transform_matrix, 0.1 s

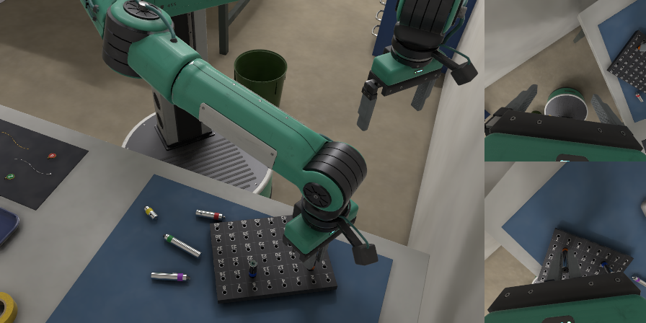R 813 -88 54, 1 0 -100, 23 -97 0, 12. L 680 137 179, 0 0 -100, 0 -100 0, 110. Camera 1105 -371 729, -59 30 -75, 44 90 1
right matrix: 0.974 0.225 0.009 0.813 0.225 -0.974 0.001 -0.088 0.009 0.001 -1.000 0.054; gripper: 0.012
left matrix: 1.000 0.003 -0.003 0.680 0.003 -1.000 0.000 0.137 -0.003 0.000 -1.000 0.179; gripper: 0.110

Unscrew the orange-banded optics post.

right matrix: 0.974 0.225 0.008 0.813 0.225 -0.974 0.000 -0.088 0.008 0.002 -1.000 0.052; gripper: 0.027
